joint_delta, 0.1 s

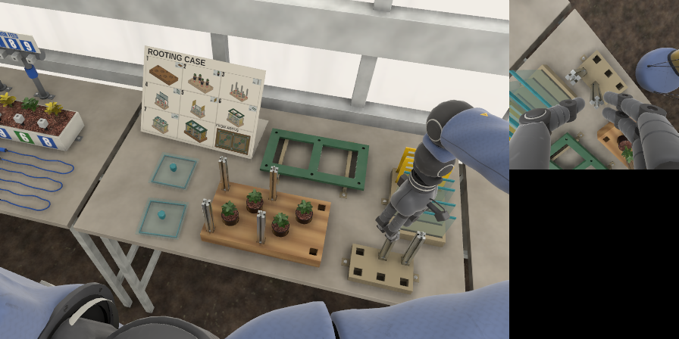R joints 103 68 -124 107 -69 -1 -9, 640 -537 192, -1 0 -100, -72 69 1, 30, tips 0 -27 177, 15 25 178, -15 26 178. Torso joints 913. Base. Camera 31 -343 1111, 59 17 -79, 27 -96 -1

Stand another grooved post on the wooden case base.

R479494492490528488495491t500505500i500496501m500494500 T503 B500500500
